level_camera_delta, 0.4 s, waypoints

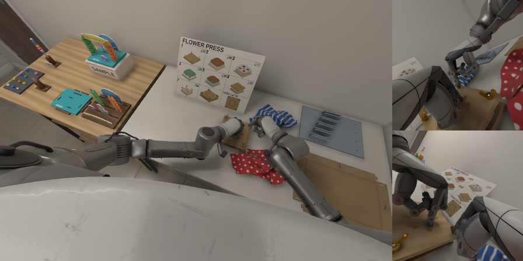R 275 682 393, -23 87 43, -27 -49 83, 0, tips 23 48 87, 18 56 136, 7 47 80, -11 43 72. L 211 693 364, 44 87 23, -69 49 -54, 0, tips 23 -48 87, 18 -54 135, 7 -47 80, -11 -43 72. Base. Camera 736, 0 88 47, 100 0 0

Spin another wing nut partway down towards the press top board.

R486502518500500501500t500501501i502491497m500500500r500500500 L501508501500500501500t500499500i499494501m500500500r500500500 B500500500
